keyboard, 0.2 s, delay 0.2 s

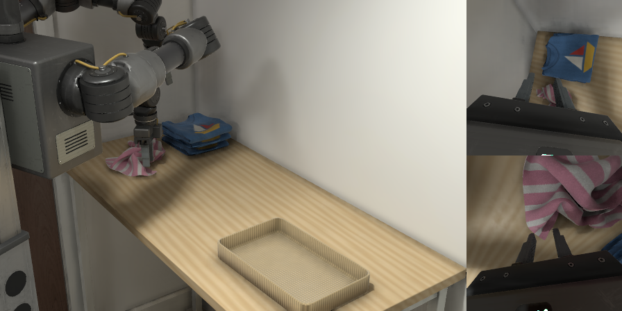R -257 822 1817, 0 100 0, 12 0 99, 35. L -217 628 2027, 12 87 49, 54 36 -76, 39. Base. Camera 867, 0 41 91, 100 0 0

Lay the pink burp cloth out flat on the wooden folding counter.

R> a1 f3 s1 e7 z6
